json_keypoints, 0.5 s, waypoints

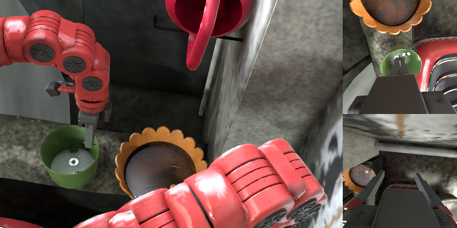R 620 109 540, 0 0 -100, 0 -100 0, 80. L 280 362 391, -7 -9 -99, 4 -100 9, 3. Camera 455 -161 1271, 0 58 -81, 99 12 9
{"right": {"points": [620.7, 109.5, 659.9, 620.5, 159.4, 539.8, 620.4, 59.4, 540.0]}, "left": {"points": [288.5, 373.0, 509.7, 280.6, 350.7, 391.6, 279.7, 373.1, 389.5]}}

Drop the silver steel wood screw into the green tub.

{"right": {"points": [620.5, 109.1, 659.9, 620.5, 159.1, 539.9, 620.5, 59.1, 539.9]}, "left": {"points": [250.8, 377.5, 507.1, 238.8, 351.2, 390.1, 238.0, 371.4, 387.5]}}
